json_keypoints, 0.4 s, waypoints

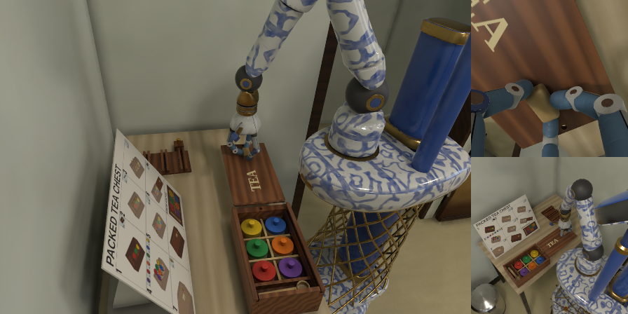R 336 -155 112, -2 -2 -100, 28 -96 1, 28, tips 0 -28 147, 8 5 140, -24 15 146. Base. Camera 731 631 759, -34 -72 -60, -92 39 5
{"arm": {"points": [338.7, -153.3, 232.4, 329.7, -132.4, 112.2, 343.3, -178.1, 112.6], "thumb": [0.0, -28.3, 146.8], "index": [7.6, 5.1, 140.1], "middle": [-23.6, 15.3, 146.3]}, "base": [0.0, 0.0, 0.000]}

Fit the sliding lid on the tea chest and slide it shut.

{"arm": {"points": [337.8, -149.5, 217.4, 331.7, -135.1, 97.3, 340.9, -166.4, 97.5], "thumb": [0.0, -7.2, 137.8], "index": [5.4, 3.9, 138.8], "middle": [-5.5, -9.5, 133.3]}}
